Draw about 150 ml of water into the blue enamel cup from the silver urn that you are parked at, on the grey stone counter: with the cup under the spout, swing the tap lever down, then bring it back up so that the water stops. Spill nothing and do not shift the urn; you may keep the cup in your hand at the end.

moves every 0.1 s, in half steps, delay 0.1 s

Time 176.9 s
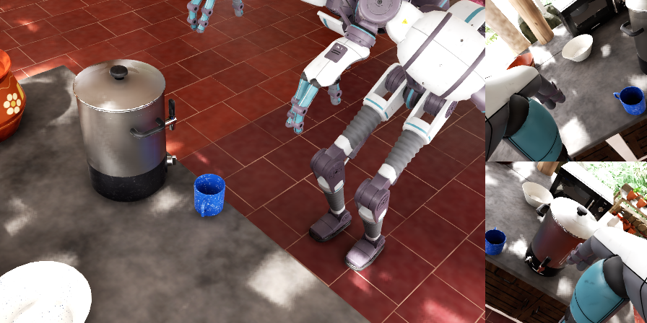C542 R499664573499600499426499432119t521486652i530630654m506630655e490660691 L555670484500600500574500567119t522514652i530370654m506370654e671657451

hold
R501500492494510493500t500503501i500497501m500496500 L496504498504502502500t500497501i500503501m500504500
R500502480485524480500t500507501i500493501m500493500 L489512495509506504500t500496501i500505501m500505500
R499502467476544465500t500510501i500490501m500490500 L481524489515510505500t500496501m500505500
R496500455467562450500t500510500i500490500m500490500 L472532485521514507500t500496501i500505500m500505500
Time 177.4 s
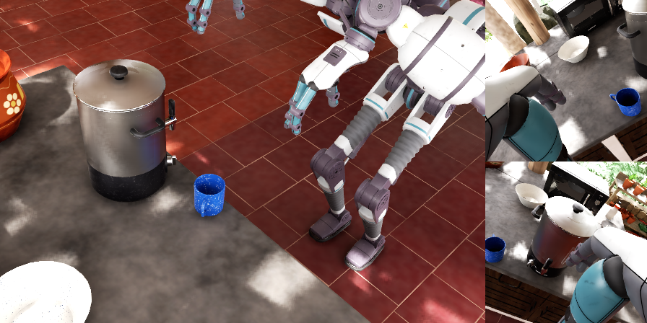C542 R500664570509599491418502442112t521492653i530623655m506625654e489660690 L553671483498600504576499565115t522510653i530375655m506374654e672658451

R494496449463572444500t500510500i500491500m500489500e494510489 L466538483524514511500t500496500i500503500m500501500
R490492454465576441500t500510500i500490500m500489500e497504492 L463540484524514511500t500492502i500504501m500502500
R487490459468578440500t500511500i500490500m500489500 L463540484525516509500t499500500i500501500m500502500
R481490463471580441500t500511500i500490500m500490500 L462540483525516509500t500501500i500499500m500501500
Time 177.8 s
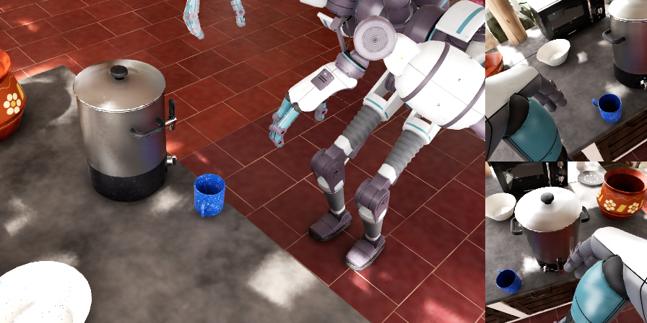C542 R499662558534582454406532487085t521505653i530610655m506610654e488662687 L546679481494597522583493555105t522504654i530380655m506377654e673667450

R477492468474580440500t500511500i500490500m500490500 L459544480524516511500t500493501i500504501m500502501
R475494473476580441500t500510500i500490500m500490500e497504492 L455546478526516511500t500484502i500510502m500505501
R472496479478580440500t500499500i500500499m500499500e498502495 L455546478526514511500t500482502i500512501m500506500
R471500483481580439500t500505499i500496499m500498499e499500493 L455548478524514511500t500508498i500495498m500500499
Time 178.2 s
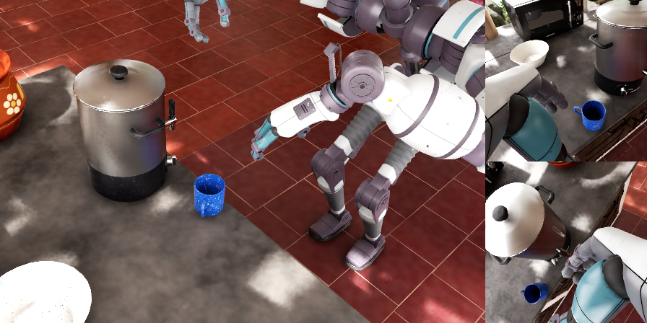C542 R494659550526554420435571527059t521518653i530597655m506598655e487664685 L536688478492591540590489542090t522494656i530387657m506381655e672677449

R471506487485580439500t500499500i500497500m500498500 L452550479525514509500t500511498i500492498m500498499
R471512492488580438500t500504500i500495500m500495500 L451550478525516509500t500512498i500492499m500497500
R470518493489582436500t500504500i500497500m500496500 L451552478524514511500e464546506
R473524497491582437500t500510499i500495499 L452550481524514511500t500502499i500499500
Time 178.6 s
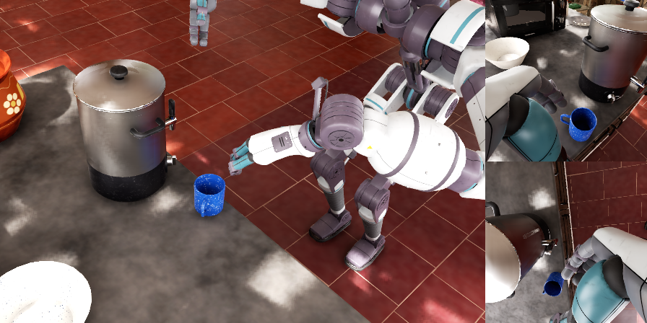C542 R485661547489537408506593537054t521520653i530594654m506595654e486665683 L524700473493580559595488528103t521503654i530380655m506380655e663690451

R477530498495580437500t500501500i500499500m500499500e498502495 L452550481522514510500
R480534500498578436500t500500501 L452552481523514508500
R482538501498578436500t500506500i500496500m500497500 L451552483523512508500
R485546500501580435500t500500501i500501500m500499500 L452554485521512507500
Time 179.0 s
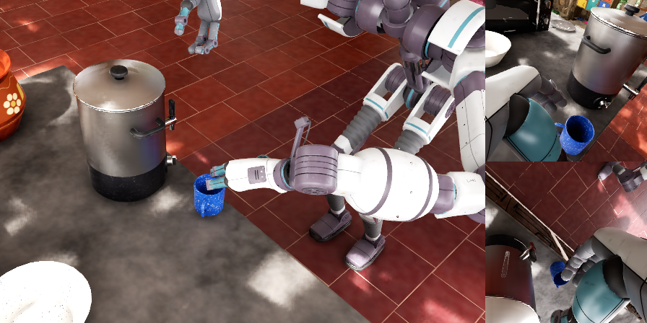C542 R479669547457548423564576511047t521524653i530592654m506593654e486667682 L514710470495568573598491515104t521504653i530380655m506380655e651701454

R488548497502580435500t500498500 L452554485521514507500
R491552491503578434500e498508495 L453556488521514507500
R492556488504576432500 L454558491520512509500
R493558486506576433500 L457558494520512509500
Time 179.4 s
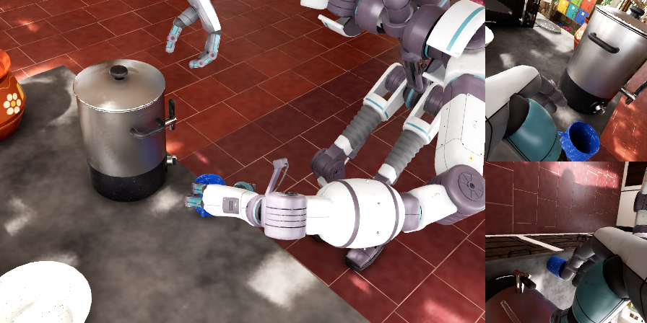C542 R477679547449570450586541470049t521523653i530593654m506592654e485668680 L505720468500557582600494504104t521504653i530380655m506380655e639708459

R495556482508570438500 L463558499517512505500
R495550482506560446500 L470554504515510505500
R497540483506548457500 L481542509511506505500
R498530486503534469500 L493530512507504503500
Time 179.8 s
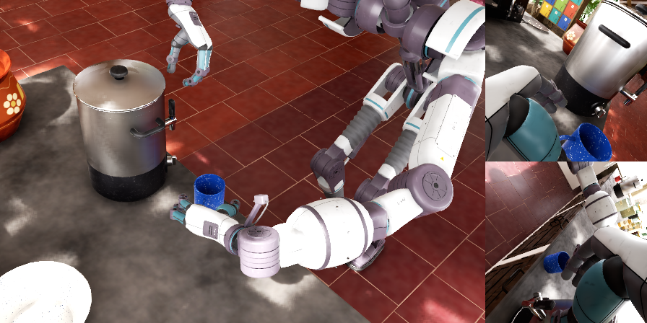C542 R476692545468592476572507431050t521523653i530593654m506592654e485672678 L498732468504546589600499496104t521504653i530380655m506380655e623714467

R500518491502520481500 L498516510e492506503
R499508497 L500508504e499500497
Le498496499
hold
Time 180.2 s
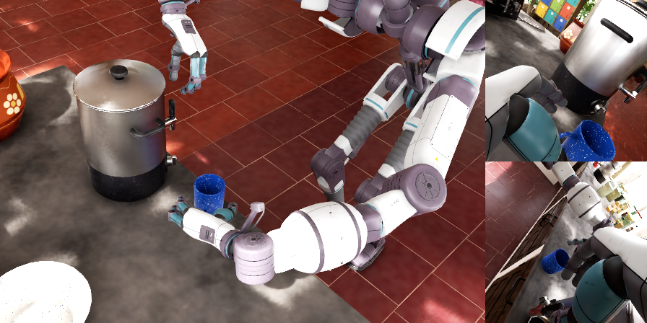C542 R476695543476595481563500422050t521523653i530593654m506592654e484674677 L497734470505544590600500494104t521504653i530380655m506380655e620717469

Lt500499500i500499500
L500504511t500495500i500503500m500504500
L501510527t500494500i500504500m500505500
L503516543500502500500t500494500m500505500
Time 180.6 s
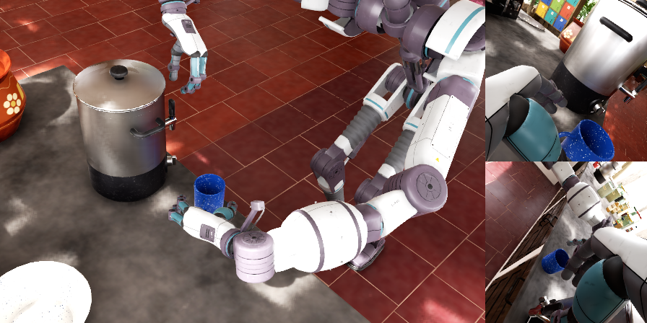C542 R476695543476595481563500422050t521523653i530593654m506592654e484674677 L497735471505544590600500494099t521501653i530381655m506382655e621717469

L504520554t500494500i500504500m500505500
L502522555t500495500m500505500
L502524549t500495500i500504500m500505500e524524500
L503518538t500495500i500504500m500505500
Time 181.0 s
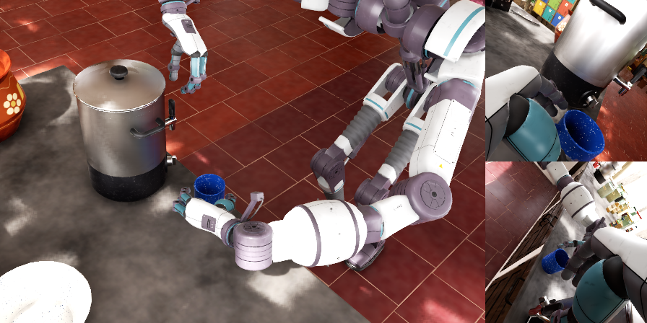C542 R476695543476595481563500422050t521523653i530593654m506592654e484674677 L498739482506544589600500493086t522494653i530386655m506388655e626723470

L503512528t500495500m500505500
L502506516t500496500i500504500m500505500
L499504506t500496500i500504500m500505500
Lt500501500i500504500m499500500
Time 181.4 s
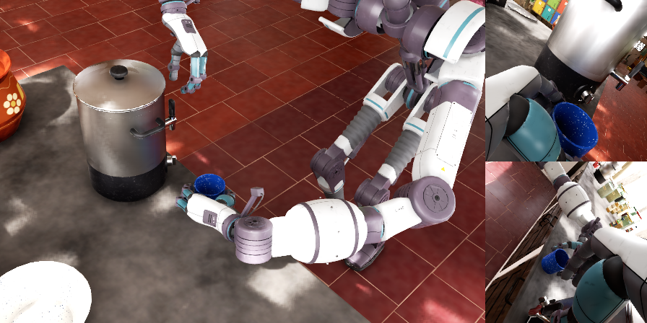C542 R476695543476595481563500422050t521523653i530593654m506592654e484674677 L498742488506544590600500494075t522489653i530392655m506394655e629726470

Li500504500m500499500
Li500504500
Li500504500
Li500504500
Lt500495500i500502500m500502500
Rt500501500 Lt500487500i500506500m500504500
Rt500505500i500497500m500497500 L502498505500496500500t501480499i500510499m500506499
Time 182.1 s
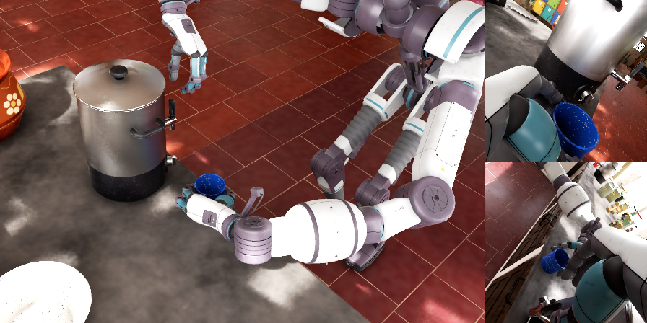C542 R476695543476595481563500422050t521523653i530593654m506592654e484674677 L498742488506544590600500493073t522489653i530397655m506394655e629726470

Ri500496500m500496500 L506496511500490500500t501481499i500511499m500506499
L511492520500484500500t501480498i500513499m500508499
Rt500503499i500499500m500499500 L516486529500478500500
Rt500507499i500497500m500499500 L515486540500470500500
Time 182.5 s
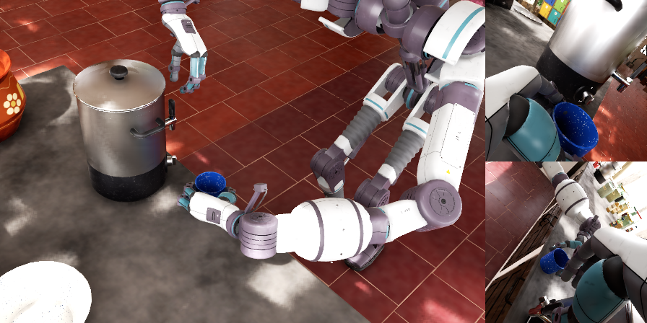C542 R476695543476595481563500422041t522527653i530590654m506589654e484674677 L499741491498544590600500502070t521487653i530397655m506396655e639729467

Rt500499500i500501500m500501500 L513488545502466501500e582506482
Rt500502500i500499500m500499500 L509492548502464501500
Rt500496500m500500501 L505492548500462500500
L501494547500464500500
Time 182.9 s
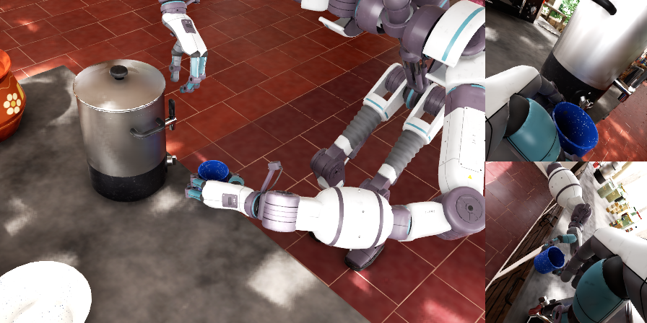C542 R476695543476595481563500422039t521530653i530589654m506589654e484674677 L501739499479544587597500524070t521487653i530397655m506396655e652729464

L499494541499468502500
Ri500501500 L498496539499472502500
Rm500500499 L499498537502476501500
L498498534502478501500
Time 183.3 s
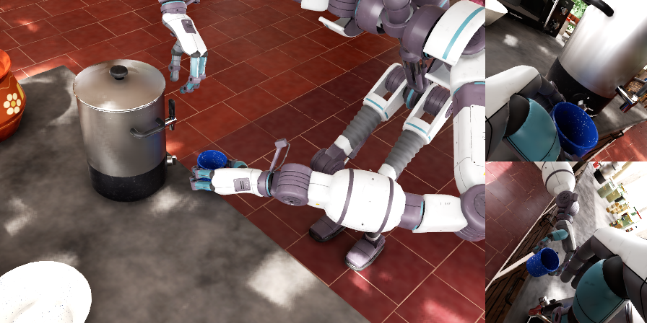C542 R476695543476595481563500422041t521527653i530588654m506589655e484674677 L500738508458545579588500547070t521487653i530397655m506396655e660723460

L495500535500476500500e499546522
L490498537500472500500e491576540
L488500543500468500500e483600558
L484502546500464500500e472608573
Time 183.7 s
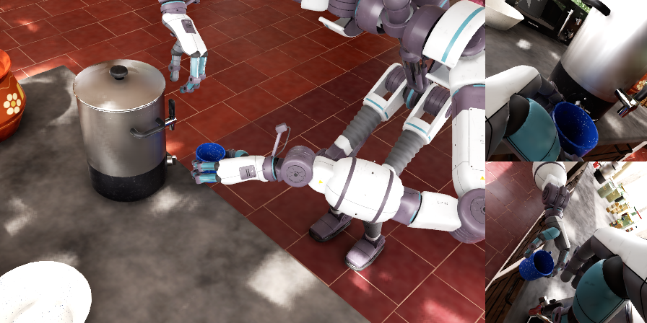C542 R476695543476595481563500422041t521527653i530589654m506589654e484674677 L498738515444544570578500562070t521487653i530397655m506396655e660732464

L482502545500462500500e460606581
L480502546500462500500e451596586
L477504547500462500500e442586590
R496504498 L473502547497462501500e433574593
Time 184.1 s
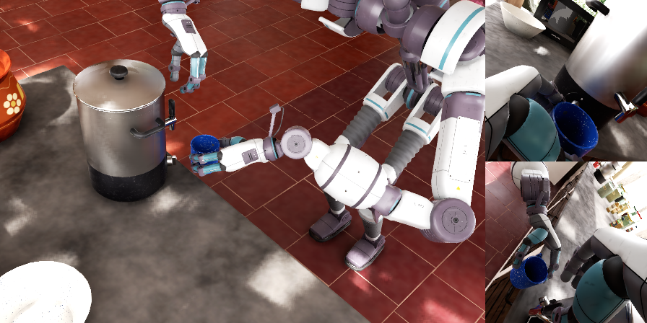C542 R476695543476595481563500422041t521527653i530589654m506589654e484674677 L494738525426544551556500583070t521487653i530397655m506396655e650757485

R493512497 L471504546498462499500e427566595
R487520494 L467506545500462500500e422554597
R484524493 L464508543500462500500e420542598
R483528490 L461506539498464499500e420530591
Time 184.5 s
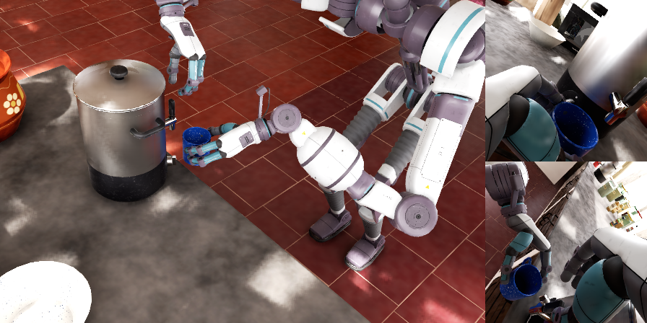C542 R474699542476595481563500422041t521527653i530589654m506589654e484675676 L487739534414543528531500595070t521487653i530397655m506396655e635769505

R484530491 L460508535499468497500e423518584
R488530493 L460508526501472498500e432508569
R492526494 L461506518501478498500
R495520496 L467504511498484499500
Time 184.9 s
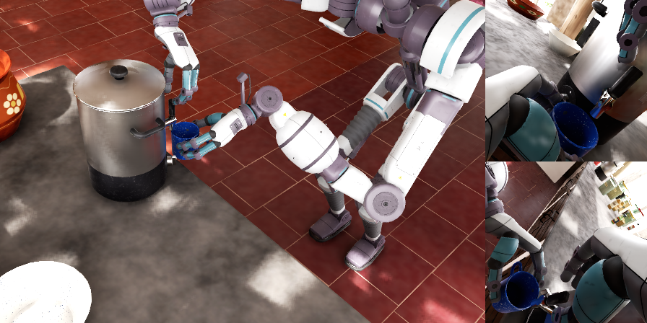C542 R471704541476595481563500422041t521527653i530589654m506589654e484677675 L480740539410543510511500599070t521487653i530397655m506396655e623771517

R497514497 L473502508498488499500
R499508497 L483502503
R498504499
hold
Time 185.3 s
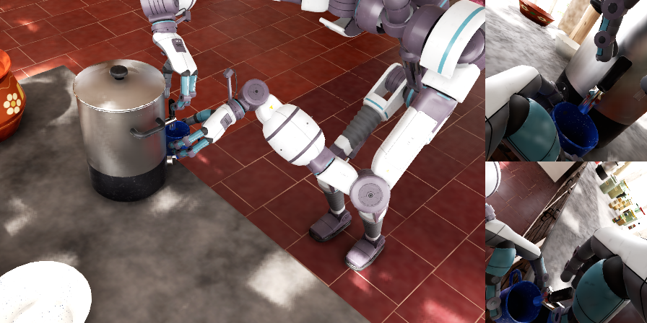C542 R470707540476595481563500422041t521527653i530589654m506589654e484678674 L474740540410543502503500600070t521487653i530397655m506396655e616771524

L500500500
hold
hold
R502502496t500501500i500499500m500498500e500494500
R501504492t500504500i500496500m500496500
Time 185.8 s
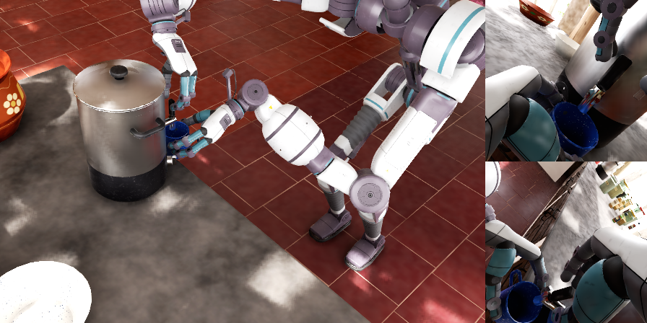C542 R470708540476595481563500422041t521527653i530589654m506589654e484678674 L474740540410544502503500600070t521487653i530397655m506396655e616771524

R502504490m500496500
R501506492i500497500m500496500
R500504496t500503500i500497500m500496500
Ri500497500m500496500
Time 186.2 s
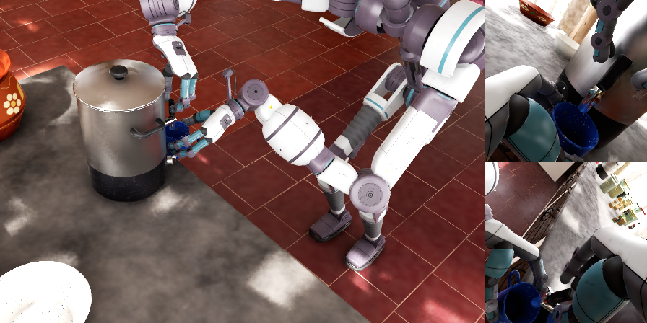C542 R470709538476595481563500422033t522531653i530585654m506584654e483678673 L474740540410544502503500600070t521487653i530397655m506396655e616771524

Rt500503500i500497500m500496500
Rt500503500i500497500m500496500
Ri500497500m500496500 Lt502480498m500507499
R502500501t500503500i500497500m500496500
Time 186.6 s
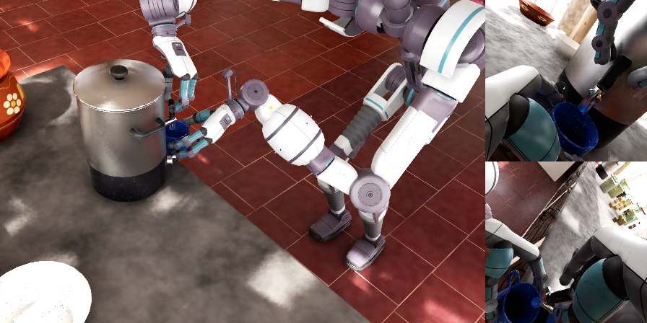C542 R470709538476595481563500422026t522534653i530581654m506579654e483678673 L474740540410544502503500600070t521487653i530397655m506396655e616771524

R507502505497500503500t500503500i500497500m500496500
R513504510492500508500t500503500i500496500m500496500
R517506516491500511500t499503500m500496500
R520510520490500513500t499503500i500496500m500501500
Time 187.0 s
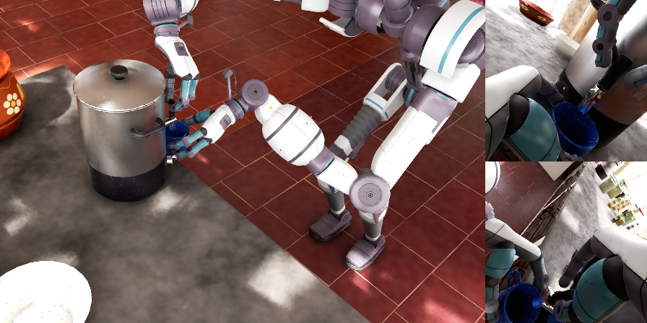C542 R472709539474594478563500422018t522537653i530577654m506575654e484679676 L474740540410544502503500600070t522487653i530397655m506396655e616771524

R521514518490500513500t500503500i500496500
R517518516490500513500t500499500i500496500
R514518513491500511500i500496500
R511516509492500508500i500496500 L500500500500498500500
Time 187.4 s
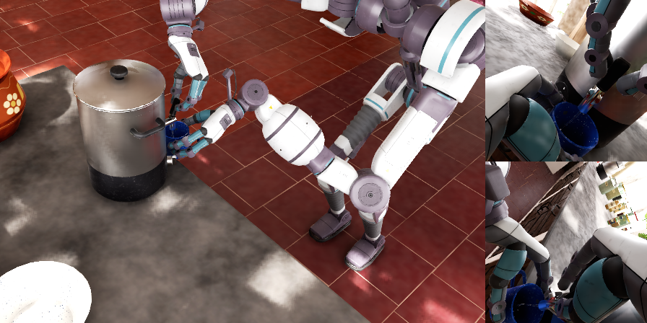C542 R476712542463588471563501422015t521539653i530572654m506576655e487680686 L474740540410544502503500600070t522487653i530397655m506396655e616771524

R507508505494500504500i500496500
R501504503497500501500i500496500
Ri500496500
Rt500502500i500500499m500498500
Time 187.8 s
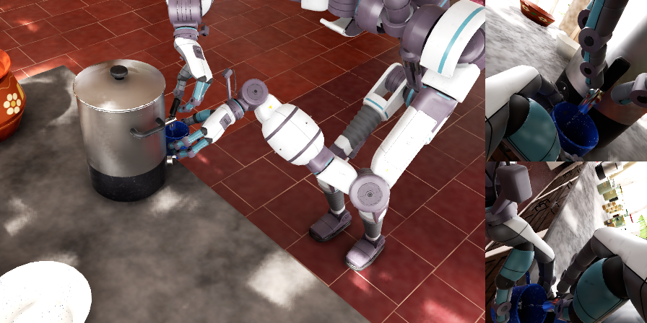C542 R477714543461586468563500422014t521538653i530568654m506576655e488681688 L474740540410544502502500600070t522487653i530397655m506396655e616771524

Rt501506499i500499499m500497499 L500498500
Rt501509498i500497498m500496498
hold
Rt500505499i500497499m500496499
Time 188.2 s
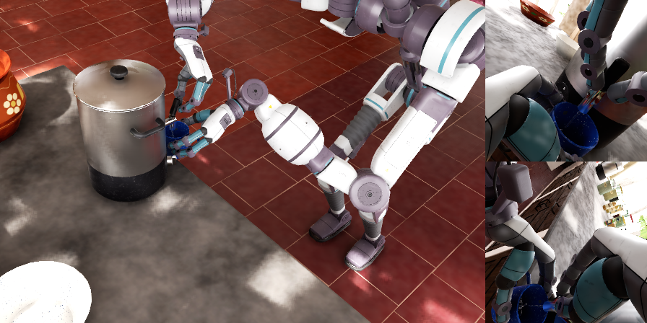C542 R477714543461586468563500422005t522545652i529564653m506575654e488681688 L474740540410544502502500600070t522487653i530397655m506396655e616771524

hold
hold
Rt500502500i500498500m500496499
Ri500497500
